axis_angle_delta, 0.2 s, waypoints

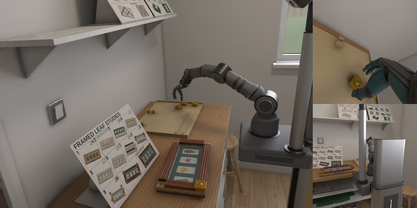R 591 -321 99, 0 0 -100, 83 -55 -1, 54, tips 13 6 105, 18 72 105, 3 73 105. Base. Camera 169 1269 702, 32 -88 -36, -95 -32 -7

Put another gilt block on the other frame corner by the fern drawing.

position: 0.8 -3.0 -2.5; rotation: -0.08 -0.10 -0.99 4.2; gripper: 5.3; thumb: 0.0 0.0 0.0; middle: 0.0 0.1 0.0
base: 0.1 0.1 0.0
